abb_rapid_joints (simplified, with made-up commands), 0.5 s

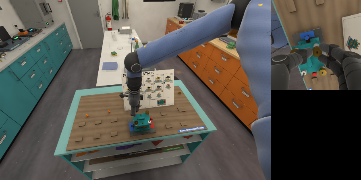R joints 109 22 -118 123 -64 4 -161, 597 -33 157, 1 0 -100, 98 -20 1, 13, tips 0 -19 177, 15 17 178, -15 16 178. Torso joints 778. Base. Head -4 42. Camera 141 -10 760, 74 -5 -67, -6 -100 0
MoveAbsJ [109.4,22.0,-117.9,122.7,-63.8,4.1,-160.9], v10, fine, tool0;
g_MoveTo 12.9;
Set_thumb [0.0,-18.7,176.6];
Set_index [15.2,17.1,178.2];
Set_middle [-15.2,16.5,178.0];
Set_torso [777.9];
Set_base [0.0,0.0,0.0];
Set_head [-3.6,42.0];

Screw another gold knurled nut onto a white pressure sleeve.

MoveAbsJ [108.3,21.8,-118.4,122.4,-63.5,2.8,-161.1], v30, fine, tool0;
g_MoveTo 0.4;
Set_thumb [0.0,-10.0,173.4];
Set_index [15.2,10.5,175.7];
Set_middle [-15.2,10.8,175.5];
Set_head [-3.8,42.0];
